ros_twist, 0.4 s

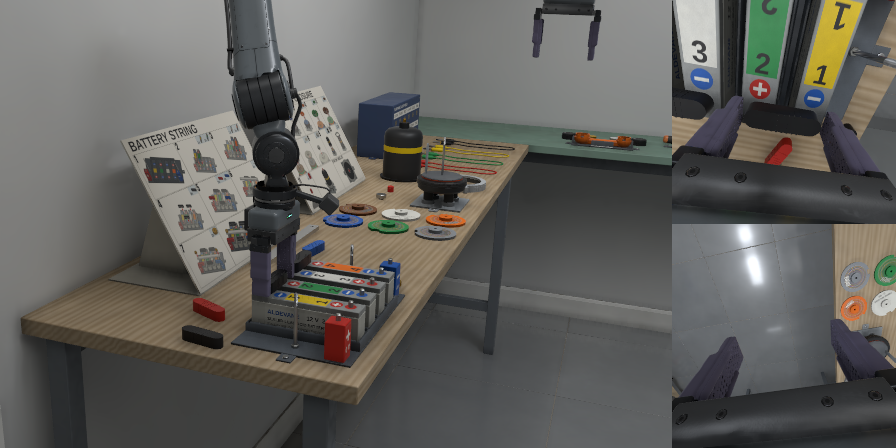R 320 19 423, 0 0 -100, 0 100 0, 94. L -249 387 79, -1 0 -100, -100 0 1, 83. Base. Camera -1301 -91 516, 90 32 -29, 34 -94 3

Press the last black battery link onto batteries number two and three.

right_twist: {linear: {x: 0.000, y: 0.000, z: 0.000}, angular: {x: 0.00, y: 0.00, z: 0.00}}
right_gripper: {position: 0.094}
left_twist: {linear: {x: -0.001, y: 0.000, z: 0.039}, angular: {x: 0.00, y: 0.00, z: 0.00}}
left_gripper: {position: 0.083}
cmd_vel: {linear: {x: 0.000, y: 0.000}, angular: {z: 0.000}}
